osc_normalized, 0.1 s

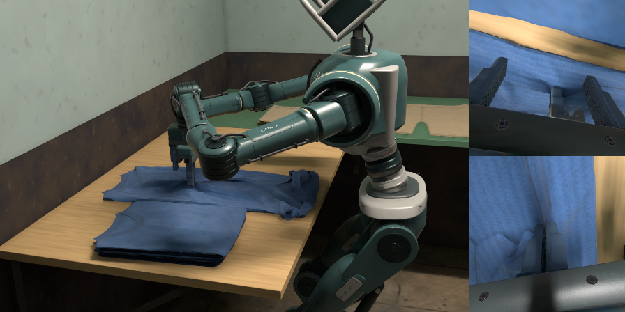R 496 48 853, 1 4 -100, -3 100 4, 2. L 452 144 938, 1 -10 -100, 100 5 1, 89. Base. Camera -69 1571 1489, 26 -91 -33, -96 -26 -3

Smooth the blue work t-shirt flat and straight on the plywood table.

[0.000, 0.006, 0.024, -0.034, 0.002, -0.001, 1.00, 0.000, 0.000, 0.000, 0.000, 0.000, 0.000, -0.62, 0.000, 0.000, 0.000]
